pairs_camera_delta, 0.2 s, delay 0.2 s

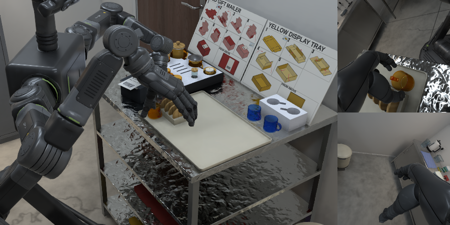R -2 6 1157, 0 85 53, 99 7 -11, 96, tips 15 -12 123, 21 106 124, 4 106 125, -13 107 122, -28 104 102. L -59 -45 1876, 0 85 53, 16 -53 83, 60, tips 15 -9 124, 24 -84 125, 6 -84 126, -10 -40 66, -22 -39 59. Base. Camera 1036, 0 -85 -53

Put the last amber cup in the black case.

R: position x=+0 y=+0 z=+0 | L: position x=+0 y=+13 z=+7 grip=-10 thumb thumb_x=+0 thumb_y=-5 thumb_z=+0 index index_x=+0 index_y=+5 index_z=+0 middle middle_x=+0 middle_y=+5 middle_z=+0 ring ring_x=+0 ring_y=+0 ring_z=-1 little little_x=+0 little_y=+0 little_z=+0 | base forward=+0 left=+0 turn_left=+0.0
